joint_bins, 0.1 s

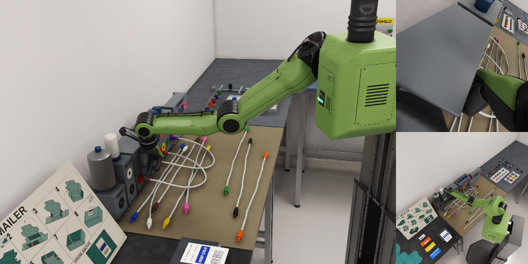R joints 43 19 46 -91 106, 604 -378 919, 25 32 -91, -42 -81 -41, 7, tips 13 35 124, 25 58 125, 7 56 125, -10 43 56. Torso joints 828. Base. Camera 595 957 1720, -13 -89 -43, -98 17 -6

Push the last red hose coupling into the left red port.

132 128 121 133 127 0 128 129 127 128 128 128 128 127 127 127 128 127 128 128 128 128
